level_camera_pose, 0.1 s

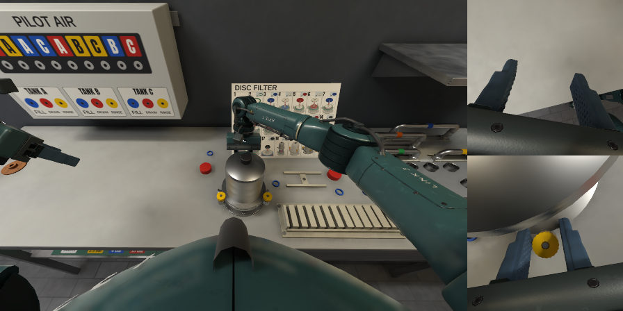R 32 474 390, -1 92 -38, -100 0 1, 31. L -397 289 269, 18 91 38, 91 0 -42, 60. Base. Head 0 47. Camera 555, 0 73 68, 100 0 0
R508619347499592462400500501031 L401572317518591538591500458060 B500500500 E500500

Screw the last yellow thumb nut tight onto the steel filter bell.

R510619350499592461400500502031
